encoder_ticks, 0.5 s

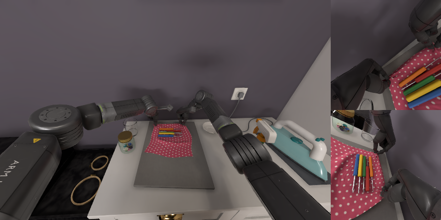R joints 84 2 -32 28 59 -76 -47, 705 -76 265, 0 -1 -100, 52 86 0, 0, tips 15 36 125, 17 51 125, 7 45 63, -10 43 56, -22 42 51. L joints 105 16 -109 64 73 -56 58, 691 90 263, -1 0 -100, -100 -2 1, 0, tips 16 -40 123, 16 -55 124, 7 -45 63, -10 -43 56, -22 -42 51. Torso joints 224. Base. Camera 143 4 705, 85 4 -52, 4 -100 0
3005,2074,1688,2363,2715,1187,1509,0,15,36,125,17,51,125,7,45,63,-10,43,56,-22,42,51,3241,2235,809,2775,2884,1411,2711,0,16,-40,123,16,-55,124,7,-45,63,-10,-43,56,-22,-42,51,224,0,0,2048

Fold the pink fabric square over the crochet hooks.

2974,2102,1687,2457,2712,1155,1552,0,16,52,121,19,38,121,7,45,63,-11,42,56,-21,41,52,3252,2253,810,2806,2880,1402,2721,0,16,-49,120,18,-46,121,7,-45,63,-10,-44,55,-21,-42,51,224,0,0,2048
